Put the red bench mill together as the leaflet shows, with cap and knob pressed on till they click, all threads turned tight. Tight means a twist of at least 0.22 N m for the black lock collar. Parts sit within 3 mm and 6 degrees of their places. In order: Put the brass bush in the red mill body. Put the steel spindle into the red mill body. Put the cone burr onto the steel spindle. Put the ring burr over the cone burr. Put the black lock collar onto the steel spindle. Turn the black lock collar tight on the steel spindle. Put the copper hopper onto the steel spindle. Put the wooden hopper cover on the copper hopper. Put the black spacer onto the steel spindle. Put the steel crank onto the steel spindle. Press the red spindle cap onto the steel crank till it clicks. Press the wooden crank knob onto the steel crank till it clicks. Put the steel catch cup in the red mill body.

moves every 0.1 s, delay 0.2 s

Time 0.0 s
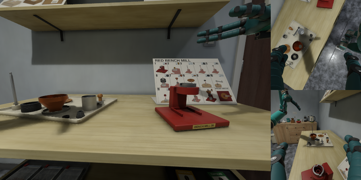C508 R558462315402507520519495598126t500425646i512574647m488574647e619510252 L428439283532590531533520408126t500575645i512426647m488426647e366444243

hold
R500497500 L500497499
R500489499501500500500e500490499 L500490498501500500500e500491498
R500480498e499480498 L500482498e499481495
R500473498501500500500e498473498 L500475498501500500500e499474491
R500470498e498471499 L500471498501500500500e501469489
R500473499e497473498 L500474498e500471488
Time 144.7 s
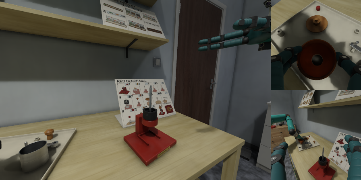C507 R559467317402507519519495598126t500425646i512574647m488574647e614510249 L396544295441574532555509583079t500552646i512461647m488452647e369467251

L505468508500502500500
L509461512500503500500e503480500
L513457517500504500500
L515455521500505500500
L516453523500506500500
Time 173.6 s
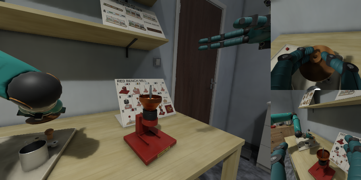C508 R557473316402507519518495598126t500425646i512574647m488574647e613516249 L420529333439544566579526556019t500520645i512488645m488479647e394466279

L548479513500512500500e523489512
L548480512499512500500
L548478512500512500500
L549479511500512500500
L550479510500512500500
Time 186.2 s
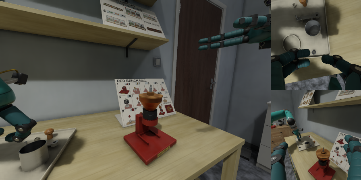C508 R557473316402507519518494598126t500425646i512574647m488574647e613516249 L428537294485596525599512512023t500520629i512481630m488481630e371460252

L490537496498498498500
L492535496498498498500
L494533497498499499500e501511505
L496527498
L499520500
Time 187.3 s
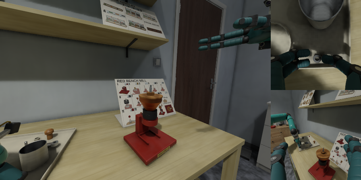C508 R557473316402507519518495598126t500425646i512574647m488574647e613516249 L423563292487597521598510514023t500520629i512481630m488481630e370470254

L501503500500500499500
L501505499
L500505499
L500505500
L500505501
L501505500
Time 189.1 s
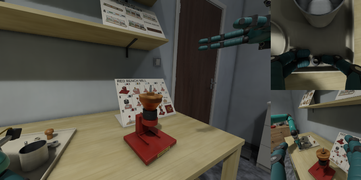C508 R557473316402507519518495598126t500425646i512574647m488574647e613516249 L423567292488597521599509514022t500520630i512481630m488481631e371473255

Lt500497500i500505500m500505500
Lt500501499i500500499m500501499
L500501499t500500499i500500499m500501499
hold
L500501500t500497499i500502500m500503499
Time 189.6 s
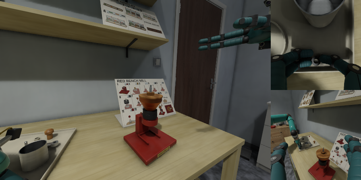C508 R557473316402507519518495598126t500425646i512574647m488574647e613516249 L423567292488597521599509514014t500517629i512486630m488485630e371473255

hold
hold
L500501500
hold
hold
hold
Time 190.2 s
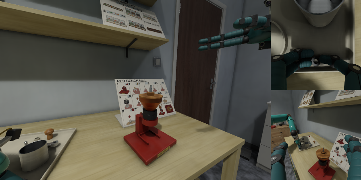C508 R557473316402507519518495598126t500425646i512574647m488574647e613516249 L423567292488597521599509514012t500516629i512488630m488485630e371473255

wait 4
L500495500
L500489500
L500486501
L500487500
L500492500
hold
hold
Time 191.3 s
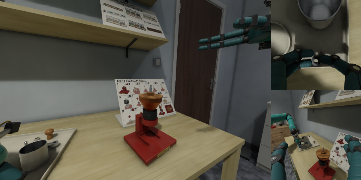C508 R557473316402507519518494598126t500425646i512574647m488574647e613516249 L423561292488597521599509514012t500516629i512488630m488485630e370470253

hold
L504493502
L510486505
L520481510501500500500
L529478515
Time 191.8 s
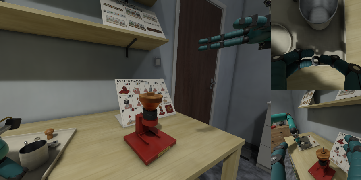C508 R557473316402507519518495598126t500425646i512574647m488574647e613516249 L426558293488597521599509514012t500516629i512488630m488485630e371469254

L537474520501501500500
L542473521e527495533
L544472522501501500500e531493534
L544471522501501499500
L544472521
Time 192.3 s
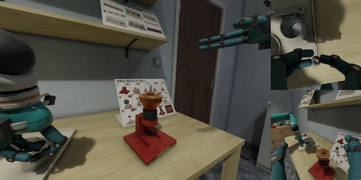C508 R557473316402507519518494598126t500425646i512574647m488574647e613516249 L446544303489597523599508513012t500516629i512488630m488485630e383467270

L544471522501501499500
L544472522
L544472522501501500500
L544472522502501500500
L544472522502501499500e541487515
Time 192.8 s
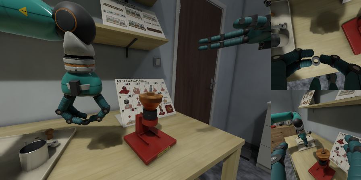C508 R557473316402507519518495598126t500425646i512574647m488574647e613516249 L470528315490597524599507512012t500516629i512488630m488485630e404463284

L544472522e542486512
L543472522501501499500
L542472521502501499500
L540474520
L536477518501501499500
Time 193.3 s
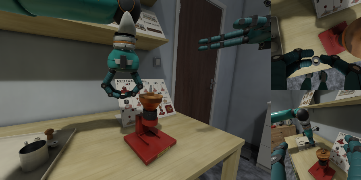C508 R557473316402507519518495598126t500425646i512574647m488574647e613516249 L494512327492596526599505511012t500516629i512488630m488485630e427457291

L532480516
L528484514502501500500
L524488512502501500500
L517496508
L510503505
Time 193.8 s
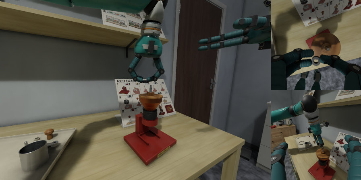C508 R557473316402507519518495598126t500425646i512574647m488574647e613516249 L511502336493596527599505509012t500516629i512488630m488485630e447454291

L505505503
hold
L500500500
hold
L500500501500500499500
L501501505498500498500
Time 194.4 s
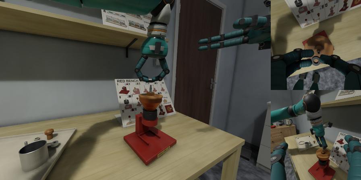C508 R557473316402507519518495598126t500425646i512574647m488574647e613516249 L514503337493596528599504509012t500516629i512488630m488485630e450454291

L502502510497500497500
L502503509497500497500
L502504506
L501502503
L500501501500500500500
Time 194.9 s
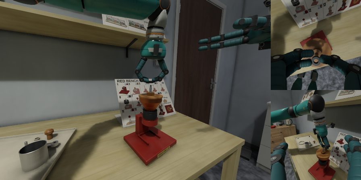C508 R557473316402507519518495598126t500425646i512574647m488574647e613516249 L515504340497597524600501509012t500516629i512488630m488485630e452456291

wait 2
L500501500
L500503500
L500505500
L500505500
L500505500
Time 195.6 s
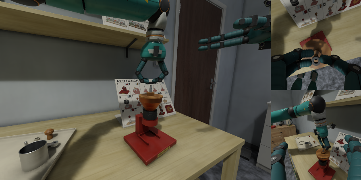C508 R557473316402507519518495598126t500425646i512574647m488574647e613516249 L515505341497597524600501509012t500516629i512488630m488485630e452457291

L500506500
L500506500
L500505500
L500505500
L500505499
